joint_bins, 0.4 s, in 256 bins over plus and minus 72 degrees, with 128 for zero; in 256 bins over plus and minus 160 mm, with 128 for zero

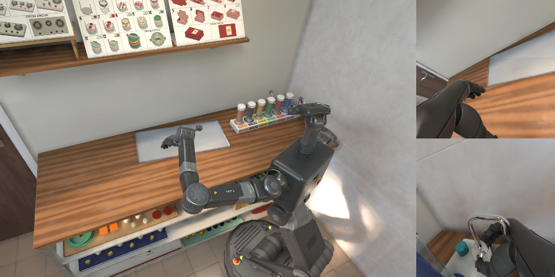R joints 9 59 10 59 9 -40 116, 429 -827 886, 73 -25 -63, -29 -96 5, 30, tips 15 23 124, 24 69 125, 7 67 125, -10 43 56, -22 42 51. L joints 118 66 -100 103 81 -71 38, 509 338 1110, 0 0 -100, -100 0 0, 96, tips 15 12 123, 21 -106 124, 4 -106 125, -13 -107 122, -28 -104 102. Torso joints 302. Base. Camera -257 886 2064, 51 -53 -68, -69 -73 4

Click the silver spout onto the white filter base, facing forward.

130 126 126 125 124 130 131 40 128 128 128 128 128 128 128 128 128 128 128 128 128 128 128 128 128 128 128 128 128 128 255 128 128 128 128 128 128 128 128 128 128 128 128 128 128 128 127 128 128 128
